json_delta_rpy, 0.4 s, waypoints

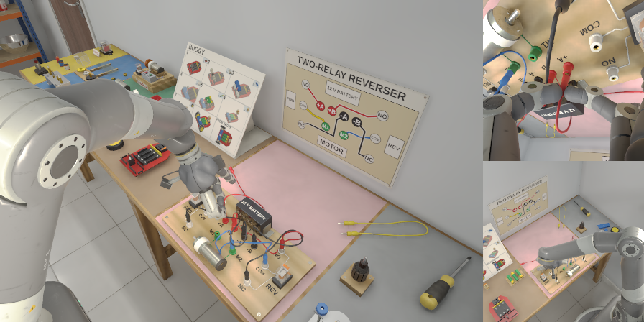R 546 39 917, 16 -35 -92, 67 72 -16, 2, tips 0 -14 159, 30 108 169, 0 11 159, -30 110 168. Base. Camera 212 -388 1553, 52 54 -66, 70 -72 -3

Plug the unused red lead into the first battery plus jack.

{"arm": {"position": {"x": -0.6, "y": 0.0, "z": -0.2}, "rotation": {"roll": 0.7, "pitch": -0.5, "yaw": 0.0}, "grip": 0.10, "thumb": {"thumb_x": 0.0, "thumb_y": -5.9, "thumb_z": -1.0}, "index": {"index_x": 0.0, "index_y": 16.6, "index_z": -12.2}, "middle": {"middle_x": 0.0, "middle_y": 6.8, "middle_z": 0.8}, "ring": {"ring_x": 0.0, "ring_y": 14.7, "ring_z": -11.4}}, "base": {"forward": -0.1, "left": 0.0, "turn_left": 0.0}}
